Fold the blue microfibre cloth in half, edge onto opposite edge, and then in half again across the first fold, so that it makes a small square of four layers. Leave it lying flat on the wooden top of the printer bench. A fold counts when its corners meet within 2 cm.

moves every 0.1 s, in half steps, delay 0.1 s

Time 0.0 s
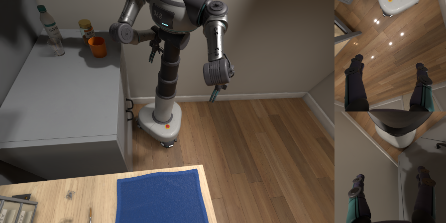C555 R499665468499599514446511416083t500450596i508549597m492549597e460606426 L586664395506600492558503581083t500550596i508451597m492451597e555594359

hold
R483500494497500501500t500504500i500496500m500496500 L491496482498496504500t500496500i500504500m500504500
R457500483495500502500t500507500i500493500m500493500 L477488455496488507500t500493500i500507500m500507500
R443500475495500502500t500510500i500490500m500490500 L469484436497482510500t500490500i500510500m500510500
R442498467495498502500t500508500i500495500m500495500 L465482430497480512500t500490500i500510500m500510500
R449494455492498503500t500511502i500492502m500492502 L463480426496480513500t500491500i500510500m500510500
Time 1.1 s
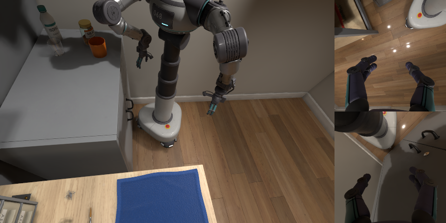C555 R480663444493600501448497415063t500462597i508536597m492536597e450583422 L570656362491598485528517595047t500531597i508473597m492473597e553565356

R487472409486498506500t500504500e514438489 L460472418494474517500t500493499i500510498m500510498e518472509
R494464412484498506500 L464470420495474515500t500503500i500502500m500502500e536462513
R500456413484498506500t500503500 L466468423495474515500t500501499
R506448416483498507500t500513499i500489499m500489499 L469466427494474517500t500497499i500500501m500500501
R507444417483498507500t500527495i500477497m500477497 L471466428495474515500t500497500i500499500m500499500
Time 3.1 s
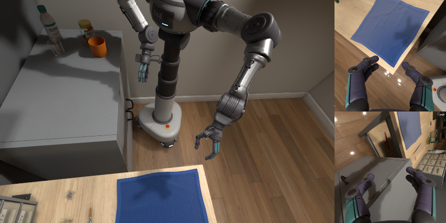C555 R490621371496569428481429432052t500467596i508531597m492531597e461549421 L543623296471581449439525575038t500525596i508476597m492476597e574557361

R520478472475478501500 L490472471497486510500
R523478476474480503500 L493474472498486508500
R525478477472480502500 L494474475496486507500
R524480478473478500500 L492474476496488507500
R523480480473478500500 L492474476496488507500
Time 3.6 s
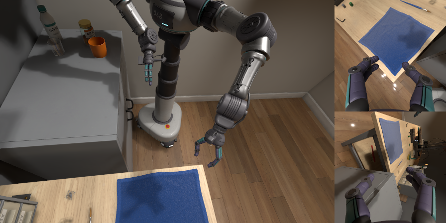C555 R496615363511550414494414450052t500467596i508531597m492531597e458553420 L541615288472577443427522565038t500525596i508476597m492476597e570557359

R523480480474478503500 L494474477496486509500
R524480478474478503500 L494474475497486510500
R524480478472478502500 L494474475498488508500
R524480478473478500500 L494474477496488507500
R524480478475478501500 L494476477496488507500
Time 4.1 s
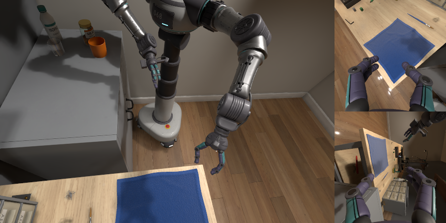C555 R503609357529527408504404473052t500467596i508531597m492531597e456559419 L539608281473574438419518555038t500525596i508476597m492476597e566558358

R519486485481484502500 L495482482497490505500
R509494495491492500500
L500496500
hold
hold
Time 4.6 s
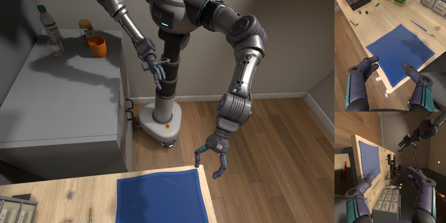C555 R506607355538517409506402484052t500467596i508531597m492531597e456563419 L538605278475572435415516550038t500525596i508476597m492476597e563558358

L500500500
R500500500
R500506500e497510501 L500506500e503510499
R500516500e497520501 L500516500e504520500
R500526500e499530502 L502526501e502530501
R500536500e500538500 L502536501e500538500
R502544501e500546500 L499546502e500544500
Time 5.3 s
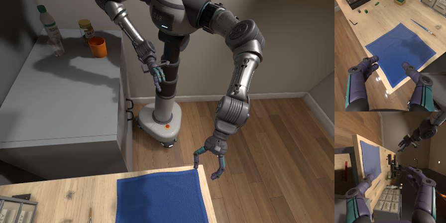C555 R506610355538517409506402484052t500467596i508531597m492531597e455567419 L538609278475572435415516550038t500525596i508476597m492476597e564562357

R500552500e501552498 L500554500e499548497
R500550500e501548498 L500548500e498544499
R499542502e500540500 L500540500e500540500
R501536503e500536500 L499536502e500538500
R500536500e500538500 L502538501e500538500
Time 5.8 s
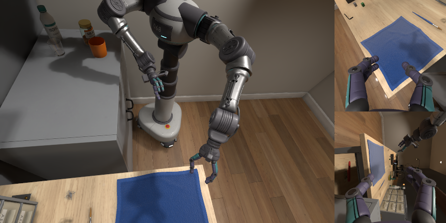C555 R506623355538518409506402484052t500467596i508531597m492531597e455580418 L538622278475572435415516550038t500525596i508476597m492476597e563574357

R500536500e500538500 L500536500e500538500
R500536500e500536500 L500534500e500538500
R500538500e500540500 L500538500e500540500
R500538500e500540500 L499538502e500538500
R499540502e500540500 L499540502e500540500
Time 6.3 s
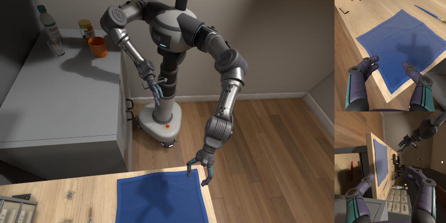C555 R506635355538517409506402484052t500467596i508531597m492531597e455592418 L538633278475572435415516550038t500525596i508476597m492476597e563587357

R501544503e500542500 L500542500e500544500
R500542500e500542500 L502542501e500542500
R500540500e500542500 L502542501e500542500
R500540500e500542500 L500540500e500542500
R500538500e500540500 L500538500e500540500
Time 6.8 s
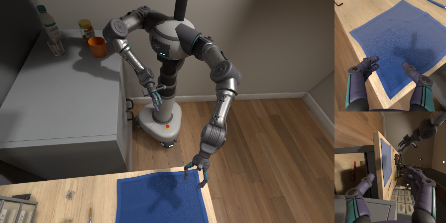C555 R506645355538518409506402484052t500467596i508531597m492531597e455602418 L538644278475572435415516550038t500525596i508476597m492476597e563596357

R500538500e500538500 L500538500e500540500
R499538502e500538500 L499536502e500540500
R499532502e499534502 L499532502e502538501
R500522500e499524502 L500522500e502528501
Re500512500 Le500514500
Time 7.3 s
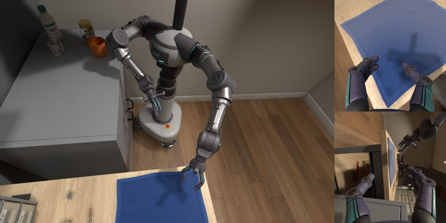C555 R506655355538517409506402484052t500467596i508531597m492531597e455612419 L538654278475572435415516550038t500525596i508476597m492476597e564607357

hold
hold
hold
L501504503
L503508504
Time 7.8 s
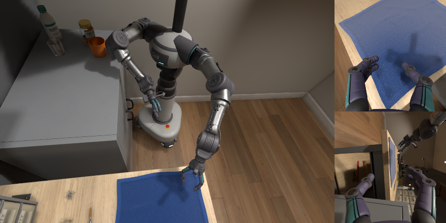C555 R506657355538517409506402484052t500467596i508531597m492531597e455613419 L538655278475572435415516550038t500525596i508476597m492476597e564609357

L505510504
L505510504
L505510504
L505510504
L505510504
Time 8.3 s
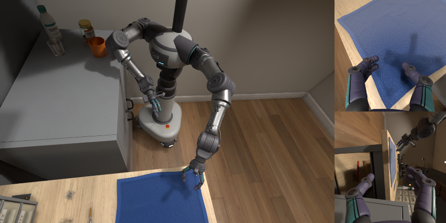C555 R506657355538518409506402484052t500467596i508531597m492531597e455613419 L539658279475572435415516550038t500525596i508476597m492476597e565609358

L505510504
L505508503
L505508503
L505510504
L505510504
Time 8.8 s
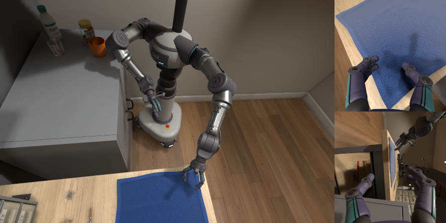C555 R506657355538518409506402484052t500467596i508531597m492531597e455613419 L540661280475572435415516550038t500525596i508476597m492476597e566609358

L505508504
L505510504
L503510504
L502510501
L502510501
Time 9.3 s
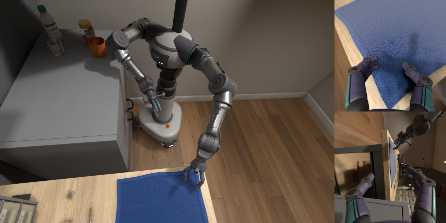C555 R506657355538518409506402484052t500467596i508531597m492531597e455613419 L541663281475572435415516550038t500525596i508476597m492476597e567610358

L500512500
L500512500
L500510500
L499510502
L499510502
